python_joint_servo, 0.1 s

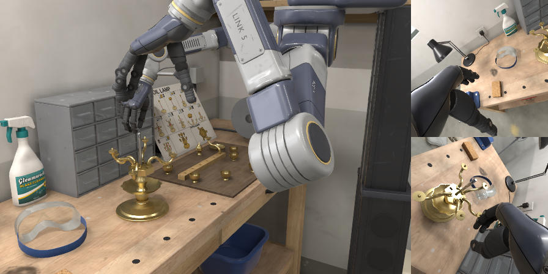R joints 27 89 -101 68 108 -52 -50, 590 -75 225, 16 -16 -97, 16 98 -13, 21, tips 15 29 124, 24 65 125, 6 65 126, -10 41 66, -21 39 60. L joints -92 -66 147 123 82 -115 15, 321 373 413, 0 0 -100, -100 0 0, 96, tips 15 12 123, 21 -106 124, 4 -106 125, -13 -107 122, -28 -104 102. Torso joints 760. Base. Camera 47 1016 536, 27 -92 -28, -96 -28 0
right.servo_j([0.469, 1.556, -1.756, 1.184, 1.882, -0.905, -0.875])
right.gripper.move(0.021)
right.move_thumb(0.015, 0.029, 0.124)
right.move_index(0.024, 0.065, 0.125)
right.move_middle(0.006, 0.065, 0.126)
right.move_ring(-0.010, 0.041, 0.066)
right.move_little(-0.021, 0.039, 0.060)
left.servo_j([-1.608, -1.155, 2.572, 2.154, 1.428, -2.010, 0.267])
left.gripper.move(0.096)
left.move_thumb(0.015, 0.012, 0.123)
left.move_index(0.021, -0.106, 0.124)
left.move_middle(0.004, -0.106, 0.125)
left.move_ring(-0.013, -0.107, 0.122)
left.move_little(-0.028, -0.104, 0.102)
torso.move(0.760)
base.move(0.000, 0.000, 0.000)

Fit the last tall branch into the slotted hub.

right.servo_j([0.522, 1.630, -1.844, 1.270, 1.815, -0.843, -0.561])
right.move_thumb(0.015, 0.030, 0.124)
right.move_little(-0.021, 0.039, 0.059)
left.servo_j([-1.608, -1.155, 2.571, 2.154, 1.427, -2.009, 0.266])
